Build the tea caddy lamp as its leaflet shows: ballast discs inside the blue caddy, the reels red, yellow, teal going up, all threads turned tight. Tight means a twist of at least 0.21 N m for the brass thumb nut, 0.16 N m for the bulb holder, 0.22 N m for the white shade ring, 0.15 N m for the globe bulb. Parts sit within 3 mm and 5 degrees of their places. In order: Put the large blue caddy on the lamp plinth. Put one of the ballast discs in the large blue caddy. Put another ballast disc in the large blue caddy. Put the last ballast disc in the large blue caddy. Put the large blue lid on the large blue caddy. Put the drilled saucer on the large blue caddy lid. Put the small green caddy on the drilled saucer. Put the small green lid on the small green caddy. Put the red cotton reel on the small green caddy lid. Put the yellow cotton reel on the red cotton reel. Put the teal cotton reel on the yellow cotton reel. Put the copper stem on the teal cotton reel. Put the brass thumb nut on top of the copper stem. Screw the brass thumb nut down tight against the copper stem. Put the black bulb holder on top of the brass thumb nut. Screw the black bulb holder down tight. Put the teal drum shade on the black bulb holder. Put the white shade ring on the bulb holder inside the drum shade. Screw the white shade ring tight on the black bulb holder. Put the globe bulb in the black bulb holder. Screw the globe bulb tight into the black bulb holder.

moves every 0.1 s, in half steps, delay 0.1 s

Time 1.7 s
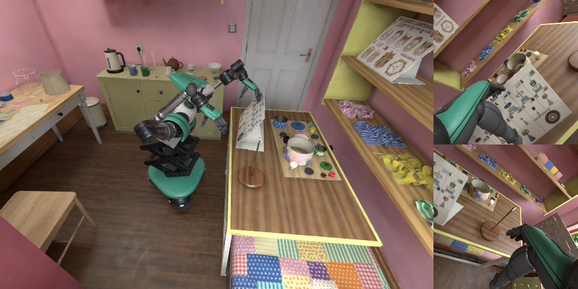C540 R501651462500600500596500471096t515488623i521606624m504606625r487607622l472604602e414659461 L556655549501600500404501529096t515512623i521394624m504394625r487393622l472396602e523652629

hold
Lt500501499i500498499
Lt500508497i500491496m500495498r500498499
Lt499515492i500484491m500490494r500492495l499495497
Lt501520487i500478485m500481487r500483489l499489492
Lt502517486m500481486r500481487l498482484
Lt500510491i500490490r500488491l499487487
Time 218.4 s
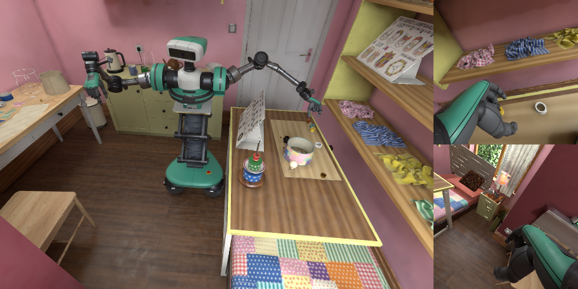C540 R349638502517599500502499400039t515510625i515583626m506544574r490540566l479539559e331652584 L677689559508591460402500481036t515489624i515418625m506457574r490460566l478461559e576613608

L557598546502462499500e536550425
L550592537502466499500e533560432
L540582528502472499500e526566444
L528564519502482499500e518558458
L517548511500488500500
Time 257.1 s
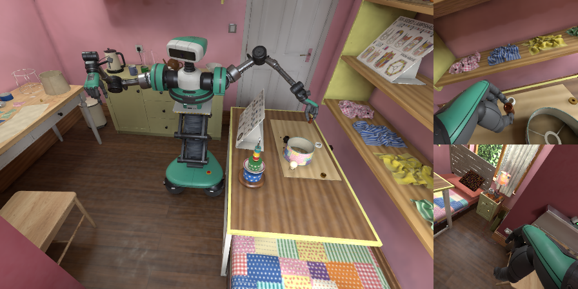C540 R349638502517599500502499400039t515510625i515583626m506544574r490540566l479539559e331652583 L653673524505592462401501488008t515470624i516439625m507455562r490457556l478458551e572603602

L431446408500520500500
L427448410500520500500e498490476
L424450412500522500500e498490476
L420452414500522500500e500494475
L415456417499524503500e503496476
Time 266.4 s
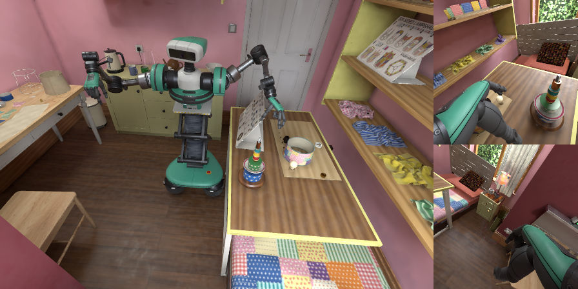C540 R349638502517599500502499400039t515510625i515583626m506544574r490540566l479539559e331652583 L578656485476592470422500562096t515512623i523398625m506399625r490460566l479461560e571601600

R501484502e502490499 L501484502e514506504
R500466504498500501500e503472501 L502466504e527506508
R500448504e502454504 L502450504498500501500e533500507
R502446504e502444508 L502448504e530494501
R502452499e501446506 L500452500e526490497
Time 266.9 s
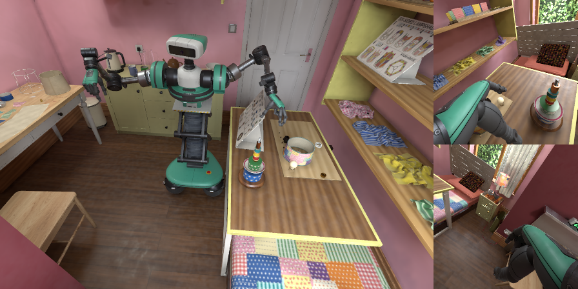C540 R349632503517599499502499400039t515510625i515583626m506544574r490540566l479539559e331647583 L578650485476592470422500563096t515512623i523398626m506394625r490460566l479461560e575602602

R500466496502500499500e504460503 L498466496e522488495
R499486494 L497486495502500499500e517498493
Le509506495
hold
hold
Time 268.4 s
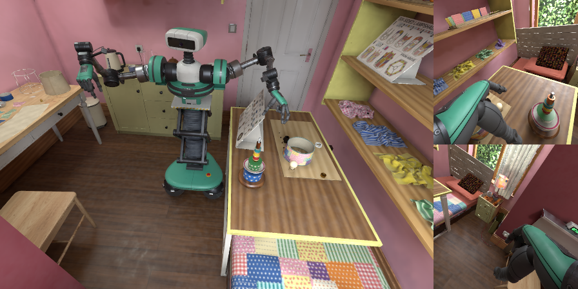C540 R348625494517599500502499400039t515510625i515583626m506544574r490540566l479539559e331639575 L578643477476592470422500562096t515512623i523398626m506394625r490460566l479461560e579601592

B542500501
B545500501
B547500500
B548500500
B548500500
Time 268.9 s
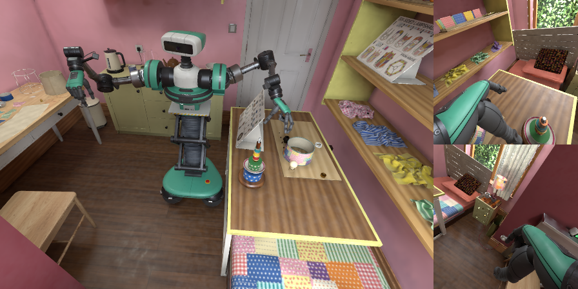C540 R347625472517599500502499400039t515510625i515583626m506544574r490540566l479539559e329639554 L576643455476592470422500562096t515512623i523398626m506394625r490460566l479461560e578601571

B547500500
B546500500
B543500501
B540500501
B535499500
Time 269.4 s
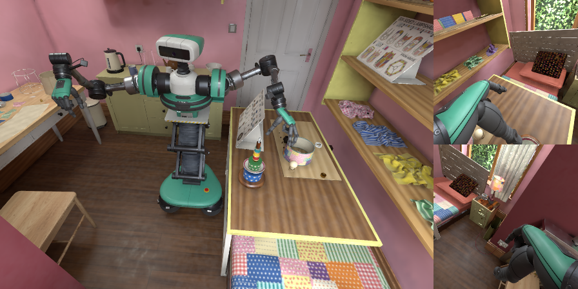C540 R346625449517599500502500400039t515510625i515583626m506544574r490540566l479539559e328639531 L575643432476592470422500562096t515512623i523398626m506394625r490460566l479461560e576601548

B530499500
B525500500
B519501500
B512500500
B505500500
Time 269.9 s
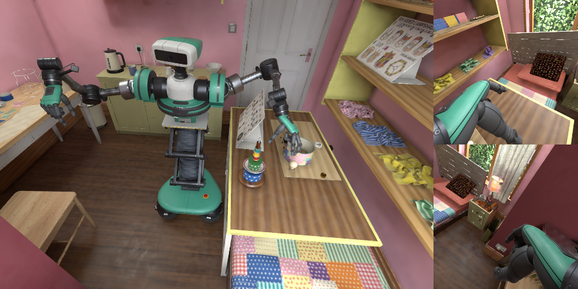C540 R344625434517599500502500400039t515510625i515583626m506544574r490540566l479539559e327638516 L574643418476592470422500562096t515512623i523398626m506394625r490460566l479461560e576601534

hold
hold
hold
hold
hold
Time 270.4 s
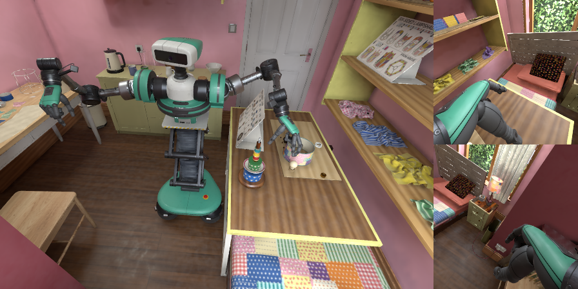C540 R344625434517599500502499400039t515510625i515583626m506544574r490540566l479539559e327638515 L574643417476592470422500562096t515512623i523398626m506394625r490460566l479461560e575601533

hold
hold
L520502512504494498500t500498501i501500500m500502500
L544508522506490494500t500493501i500505500m500508500
L569518530510486492500t500489501i500509500m500512500
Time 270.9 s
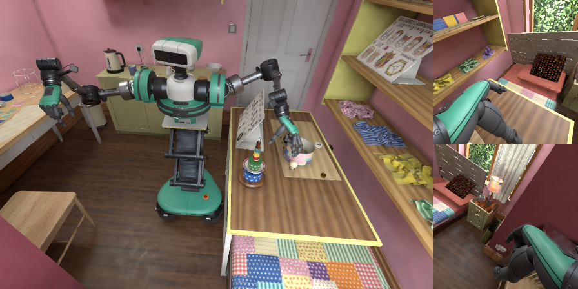C540 R344625433517599500502499400039t515510625i515583626m506544574r490540566l479539559e327639515 L575643417477593470421500561096t515512623i524398626m506394625r490460566l479461560e575601533

L581526535511486491500t500487501m500512500
L593538540511488491500m500512500
L598548542511492491500i500506499m500512500
L598556542511496491500t500497498i500509499m500511500
L596560541512498493500t500492499i500510500m500505500
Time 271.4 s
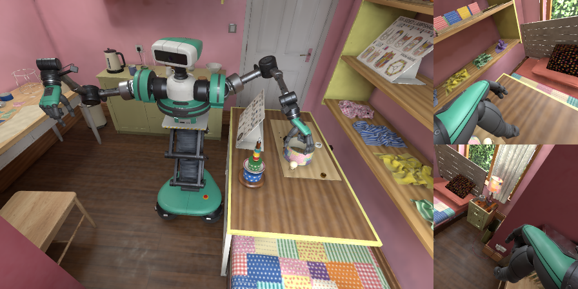C540 R344625433517599500502499400039t515510625i515583626m506544574r490540566l479539559e327639515 L595651427485596477415500553071t515497625i524409626m506412625r490460566l479461560e573599537

L595564539510500492500t500490500i500504500m500504500
L592570538510502492500t500496500i500503500
L589574538508502493500i500501500m500501500
L588576536509502495500t500496500i500503500m500503500l500500499
L587578534508500493500t500499500i500501500m501500500l501500500
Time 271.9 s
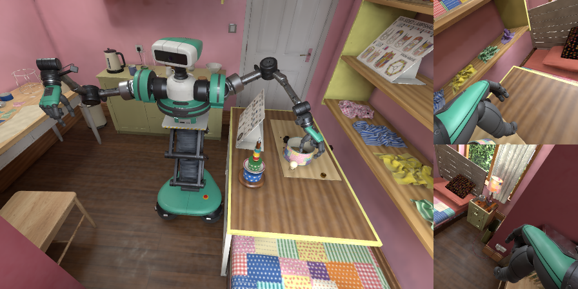C540 R344625433517599500502499400039t515510625i515583626m506544574r490540566l479539559e327639515 L619668437490599486416500554055t515489624i523419625m506419626r490460566l479461560e575601536

L586578535508498493500t500497500i500502500m500501500
L583580534506496494500t501500500i501500500m500499500
L584582532506494494500t500499500i501500500
L583584530508492493500t500501500i500499500
L581586531508490493500t499500500
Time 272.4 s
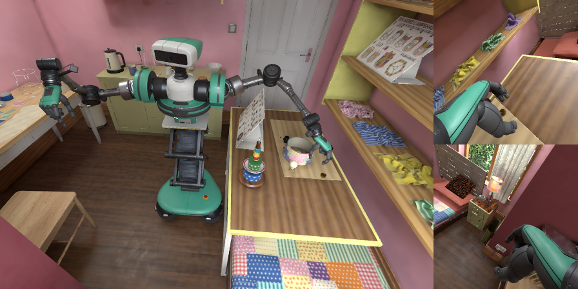C540 R344625433517599500502499400039t515510625i515583626m506544574r490540566l479539559e327639515 L640689446494600492415499552051t515487624i524420626m506420626r490460566l479461560e579609530

L579588532508488493500t500501500
L575588529506486494500t500500499
L565582523506486494500t501500500
L554572518504486495500t500499500
L536558512504490498500t500500501
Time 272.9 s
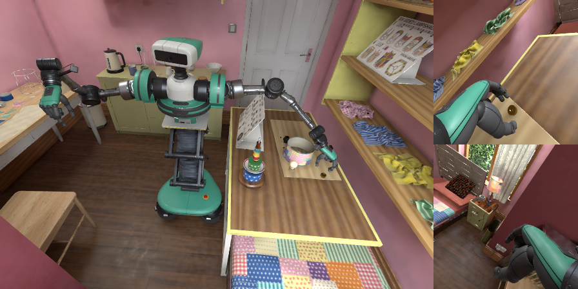C540 R345625433517599500502499400039t515510625i515583626m506544574r490540566l479539559e327639515 L659710454499600498410500544052t515487624i524419625m506420626r490460566l479461560e582623517

L523544508502494499500
L511526503
L505510502501498497500
hold
hold
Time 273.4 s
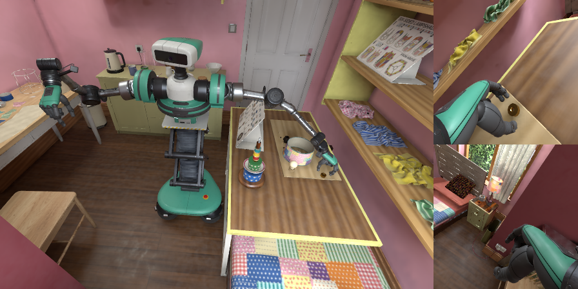C540 R345625433517599500502499400039t515510625i515583626m506544574r490540566l479539559e327639515 L665720456500600500408500540052t515487625i524419625m506420626r490460566l479461560e582632510

hold
L501500497t500498500i500501500m500501500
L502500495t500494499i500503500m500504499r500500499l500500499
Lt500499500i500501500m500501500r500500501l499500500
L501500497i500501500
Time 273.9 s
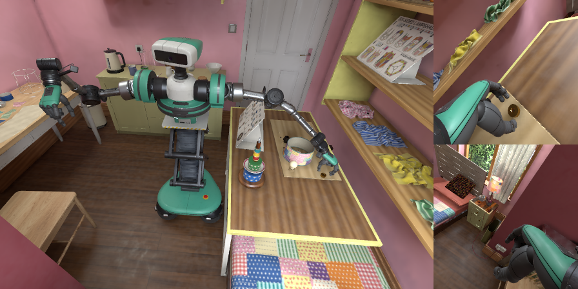C540 R345625433517599500502499400039t515510625i515583626m506544574r490540566l479539559e327639515 L665720455500600500408500539047t515484625i524421626m506422625r490460565l479461559e582632510

Lt500502500r500500501l500500501
L500500500
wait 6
L501514502
L501528502
L500534500
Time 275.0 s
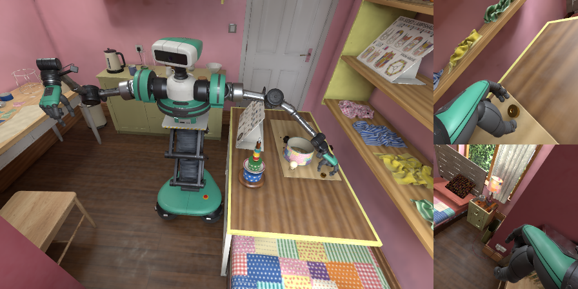C540 R344625433517599500502499400039t515510625i515583626m506544574r490540566l479539559e327638515 L665721455500600500408500539049t515485625i524421626m506421625r490460566l479461560e582633509

L500528500
L500516500
hold
L500500500
hold
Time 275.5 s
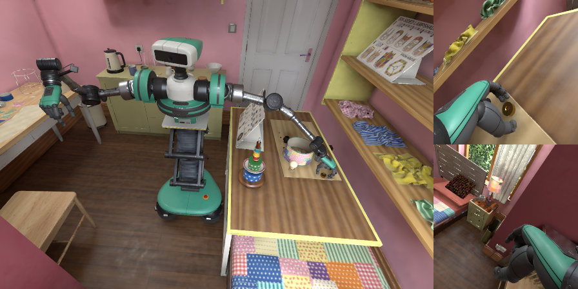C540 R344625433517599500502499400039t515510625i515583626m506544574r490540566l479539559e327639515 L665726455500600500408500539049t515485624i524421625m506421625r490460566l479461560e581637507

hold
Lt500494500i500506500m500506500
Lt500488500i500511500m500511500
Lt500488500i500512500m500512500
Lt500488500i500511500m500511500
Lt500496500i500506500m500506500
Lt500498499i500501499m500501499
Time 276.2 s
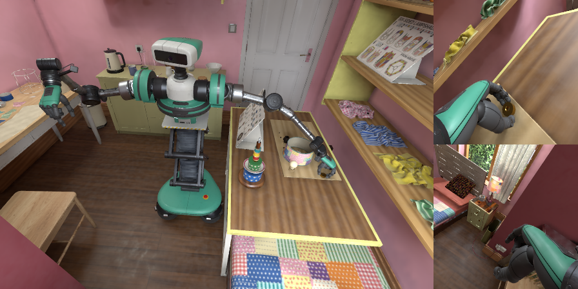C540 R344625433517599500502499400039t515510625i515583626m506544574r490540566l479539559e327639515 L665726455500600500408500539027t515475625i524433626m506433626r490460566l479461560e581637507

Lt501493498i499503499m500502498r500500498l500500498
Lt501487496i499505498m500504497r500500497l501500497
Lt501486496i499506498m500505498
Lt501486497i499507498m500506498r500500497l501499497
Lt501488497i499508498r500500497
Lr500500497l500500498
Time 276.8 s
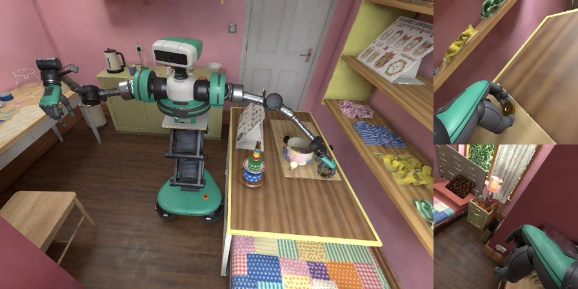C540 R345625433517599500502499400039t515510625i515583626m506544574r490540566l479539559e327639515 L665726455500600500408500539025t515474624i524434625m506434625r490460563l479461557e581637507

Lr500500497l500500498
hold
Lr500499497l500499498
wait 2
Lr499499498l500499498
L500486500498502501500
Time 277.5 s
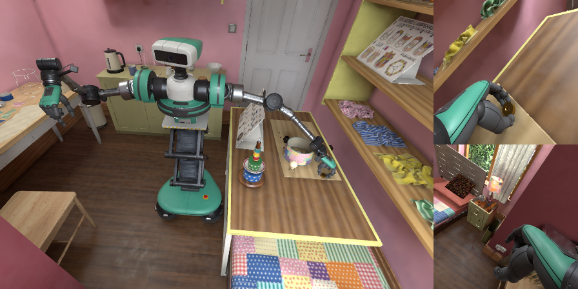C540 R345625433517599500502499400039t515510625i515583626m506544574r490540566l479539559e327639515 L665726455500600500408500539025t515474624i524434625m506434625r490459558l479460553e581637507

L497462499
L492430498500504500500t501487497r500498499l500499499
L477408495500510500500
L460394490500520500500
L441390484500530500500
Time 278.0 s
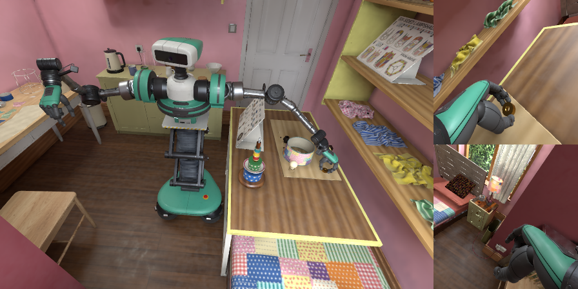C540 R345625433517599500502499400039t515510625i515583626m506544574r490540566l479539559e327638515 L662712454500600500410500544025t515474624i524434625m506434625r490457556l478458551e582628513

L430398481501536502500
L431412483501536502500
L441432484499530503500
L455450488499524503500
L470470491499516503500
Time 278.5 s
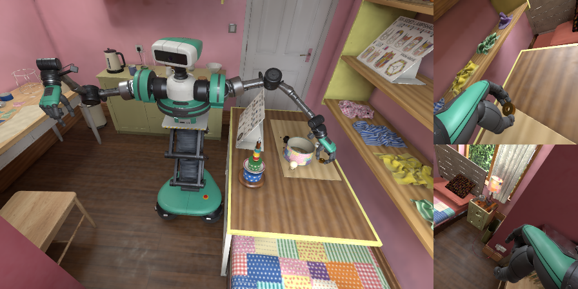C540 R344625433517599500502499400039t515510625i515583626m506544574r490540566l479539559e327638515 L648691450501600500425501566025t515474624i524434625m506434625r490457556l478458551e580612528

L486486496
hold
hold
hold
B498498505
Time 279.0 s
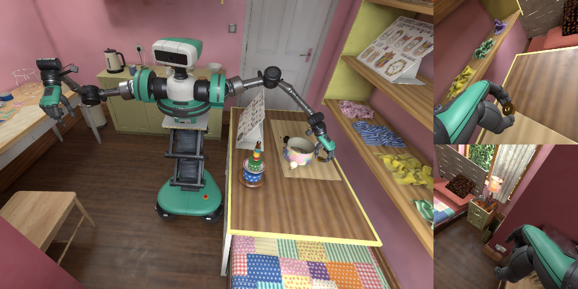C540 R345625433517599500502499400039t515510625i515583626m506544574r490540566l479539559e327639515 L645688450500600500428500570025t515474624i524434625m506434625r490457556l478458551e579611531

B494493517
B489488531
B488486534
L496494505 B491490524
hold
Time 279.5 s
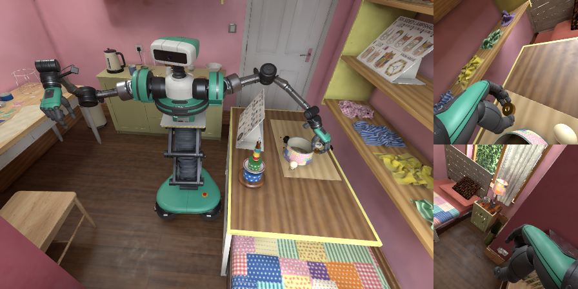C540 R348625430517599501510499400039t515510625i515583626m506544574r490540566l479539559e325639510 L646688469500600499423500564025t515474624i524434625m506434625r490457556l478458551e575611543

hold
hold
hold
hold
hold
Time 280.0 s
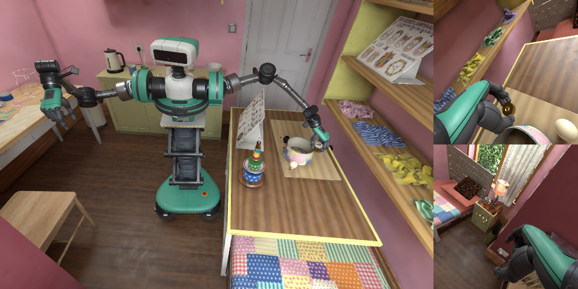C540 R349625428517599501511500401039t515510625i515583626m506544574r490540566l479539559e324639509 L647688470499600500423500563025t515474624i524434625m506434625r490457556l478458551e574611546

hold
hold
hold
hold
L483484489500506500500
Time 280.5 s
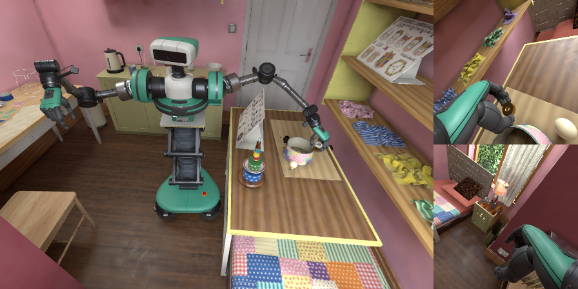C540 R349625429517599501511500401039t515510625i515583626m506544574r490540566l479539559e324639509 L647688470500600500423500563025t515474624i524434625m506434625r490457556l478458551e574611546

L464468476500514500500
L444452460500522500500
L431444454500528500500
L418438447500534500500
L410434449500540500500
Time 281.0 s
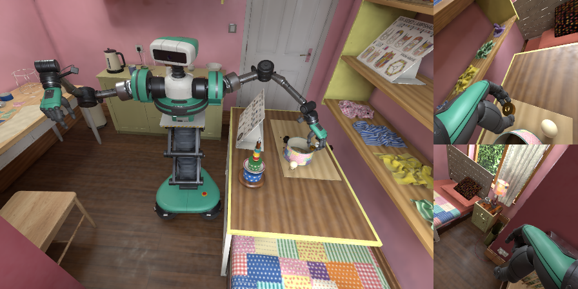C540 R349625429517599501511499401039t515510625i515583626m506544574r490540566l479539559e324638509 L635678462500600500434500575025t515474624i524434625m506434625r490457556l478458551e573608548

L401436454501546502500
L395440462501552502500
L388450475501554502500
L384456484499556503500
L380458486499554503500
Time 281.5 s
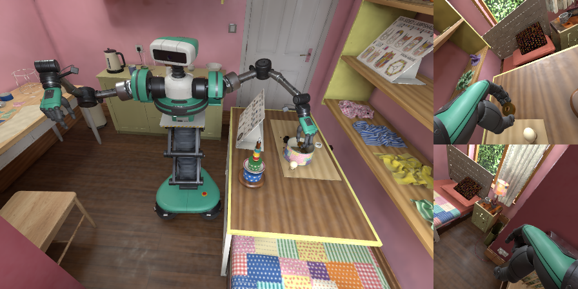C540 R349625429517599501511499401039t515510625i515583626m506544574r490540566l479539559e324638509 L610664453501600500470500595025t515474624i524434625m506434625r490457556l478458551e571607553

L382456485499552503500
L380456481501550502500
L381458479502548504500
L394464481501542502500
L411470483499536503500
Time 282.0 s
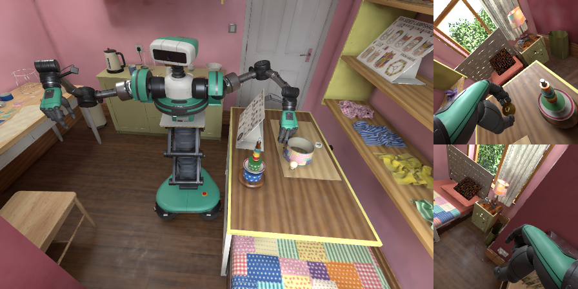C540 R348625429517599501511499401039t515510625i515583626m506544574r490540566l479539559e324638509 L580653448500600500512500599025t515474624i524434625m506434625r490457556l478458551e571610555

L431478486499528503500
L449486490501520502500
L472492495501510502500
hold
hold
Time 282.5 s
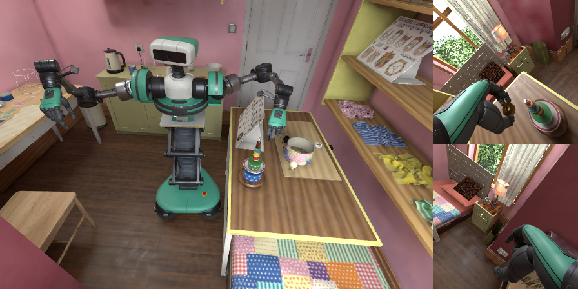C540 R348625429517599501511499401039t515510625i515583626m506544574r490540566l479539559e324638509 L567649446500600500530500595025t515474624i524434625m506434625r490457556l478458551e573612551

hold
L502500504500490500500
L502500508500478500500
L502500512500468500500
L503498514500460500500
L504498516499454498500
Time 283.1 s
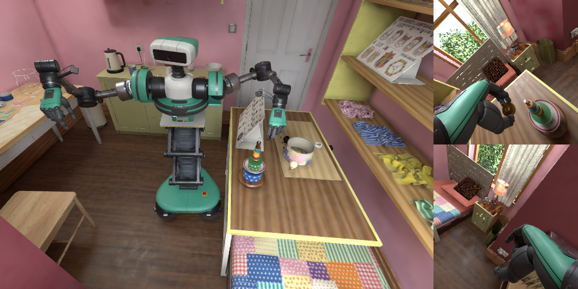C540 R349625429517599501511499401039t515510625i515583626m506544574r490540566l479539559e324639509 L567649447499600500518500598025t515474624i524434625m506434625r490457556l478458551e571610554

L502498517499450498500
L500500516499448498500
L497498515500448500500
L494498515500448500500
L494498515500448500500
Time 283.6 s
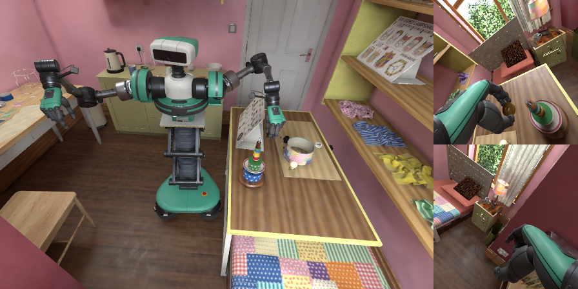C540 R348625429517599501511499401039t515510625i515583626m506544574r490540566l479539559e324638509 L568649451500600500476500597025t515474624i524434625m506434625r490457556l478458551e565600560

L492500514499448498500
L489500513500450500500
L489500513502454499500e499486485
L491498509502460499500e515506485
L494498506500470500500
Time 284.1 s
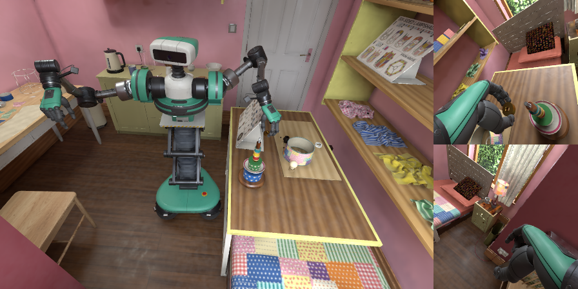C540 R348625429517599501511499401039t515510625i515583626m506544574r490540566l479539559e324638509 L566649454500600500437500578025t515474624i524434625m506434625r490457556l478458551e561592558

L496498505500478500500
hold
hold
L497498499500500500500
L500500500
